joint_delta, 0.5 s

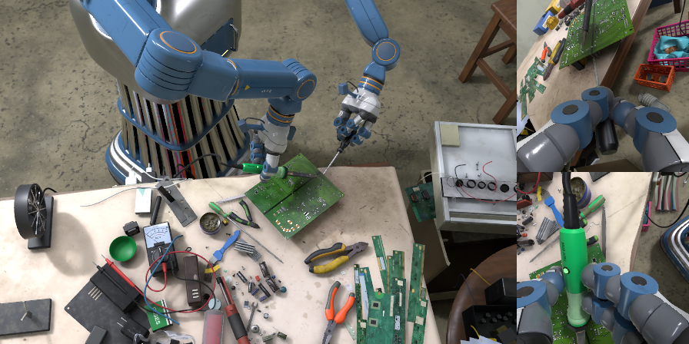R joints 18 73 36 98 -95 84 -65, 471 -162 97, 2 -51 -86, -75 56 -35, 14, tips 0 -46 120, 15 -9 106, -16 -9 106. L joints 48 105 69 62 -48 51 -39, 575 58 43, 15 -87 -48, -82 16 -55, 1, tips 0 15 117, 16 1 115, -15 -17 119. Torso joints 227. Camera 826 -655 1196, -27 37 -89, 78 62 2

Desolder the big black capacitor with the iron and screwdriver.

R500506494499494496504486t500515498i500491488m501493492 L498500499501500497502499t499492496i500501500m506514491
